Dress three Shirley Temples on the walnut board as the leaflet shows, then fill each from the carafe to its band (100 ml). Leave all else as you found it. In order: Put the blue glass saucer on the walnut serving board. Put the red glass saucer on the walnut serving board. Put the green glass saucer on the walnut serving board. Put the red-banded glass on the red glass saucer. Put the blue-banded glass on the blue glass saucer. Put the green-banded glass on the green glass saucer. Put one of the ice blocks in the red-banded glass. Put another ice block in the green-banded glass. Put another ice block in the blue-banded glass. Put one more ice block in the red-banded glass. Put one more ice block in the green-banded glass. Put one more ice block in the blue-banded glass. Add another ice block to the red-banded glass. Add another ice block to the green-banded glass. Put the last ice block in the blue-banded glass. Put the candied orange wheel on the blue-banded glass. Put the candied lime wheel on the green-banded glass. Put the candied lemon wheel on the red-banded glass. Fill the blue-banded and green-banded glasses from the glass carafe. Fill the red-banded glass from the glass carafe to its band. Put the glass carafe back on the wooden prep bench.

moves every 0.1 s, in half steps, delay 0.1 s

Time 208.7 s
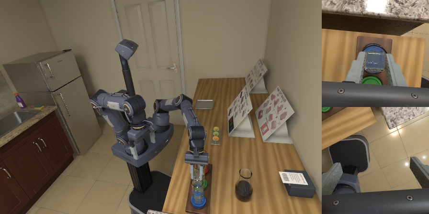C529 R463639412500600500441500420110e409595467 L519692410489591461404500527031e518637511

L502498508
hold
hold
hold
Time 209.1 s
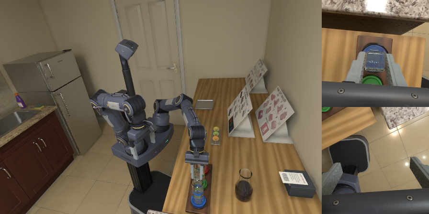C529 R463639412500600500441500420110e409595467 L520692411489591461404500527031e518637512

L500512504
L500526506
L500534506
L500530504500500500513
L498518502
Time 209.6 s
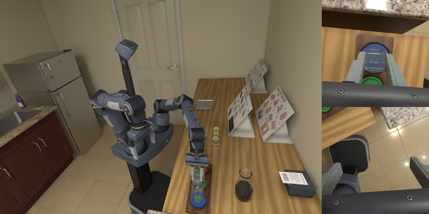C529 R463639412500600500441500420110e409595467 L520697411489591461404500527031e520637512

hold
hold
hold
hold
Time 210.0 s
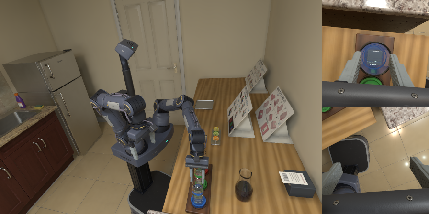C529 R463639412500600500441500420110e409595467 L520699411489591461404500527044e520638512

hold
hold
R519508525498498500460 L511478519500498500500
R539520550498496498460 L522458541500492500500
R558530571498494498460 L542448568500486500500
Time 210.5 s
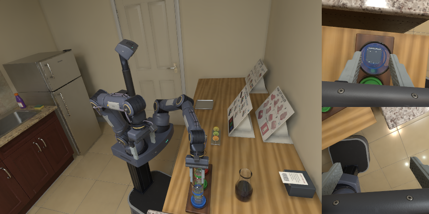C529 R465640413500600500441500419110e409595468 L520698412489592461404500527044e520637513

R565534580498494496460 L553454585500482500500
R569538582500494496460 L561458593502478502500
R569538582500494496460 L561460595502476502500e531448584
R571540582498494496460 L561460595502478500500
